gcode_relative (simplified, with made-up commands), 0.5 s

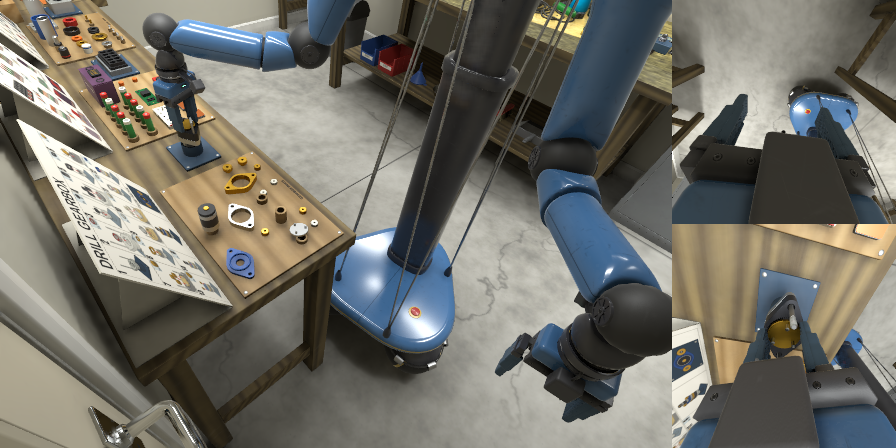R 383 -551 904, 0 0 -100, -98 -21 0, 42. L 476 404 924, 0 0 -100, 0 -100 0, 94. Base. Camera 832 242 1484, -56 -36 -75, -61 79 7

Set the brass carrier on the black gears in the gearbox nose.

T1 G91 G1 X0.0 Y0.0 Z0.0 A0.0 B0.0 C0.0 S57.4
